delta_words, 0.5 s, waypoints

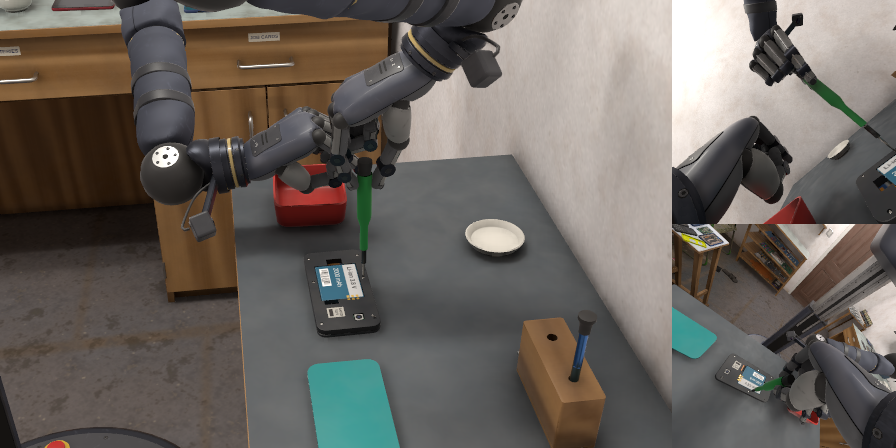R 30 469 790, -1 100 7, -100 -1 -7, 1, tips 15 37 124, 16 62 125, 7 45 63, -10 43 56, -22 42 51. L 26 528 903, 85 49 20, -51 86 5, 0, tips 21 -44 81, 17 -48 124, 6 -44 74, -10 -40 66, -23 -38 60. Base. Camera 1489, 0 56 83, 100 1 0

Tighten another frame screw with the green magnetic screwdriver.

R down 3 near 3 cw 35 close 1t503519493i503482494m500500500r500499500l501499501 L right 1 near 1 tipaway 0t500500500i500500501m500500501r500500500l500500500 B500500500
